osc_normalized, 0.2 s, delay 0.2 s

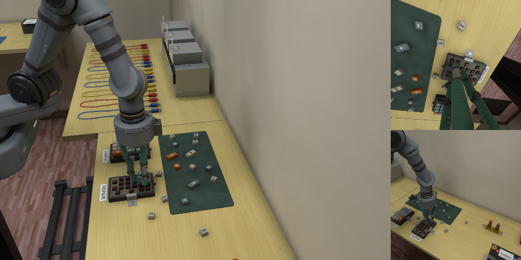R 455 -68 46, 0 -1 -100, -49 -87 1, 26. Base. Camera 486 -831 687, 14 83 -54, 98 -17 -1

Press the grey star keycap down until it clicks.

[0.000, 0.000, 0.000, 0.000, 0.000, 0.000, 0.60, 0.000, 0.000, 0.000]
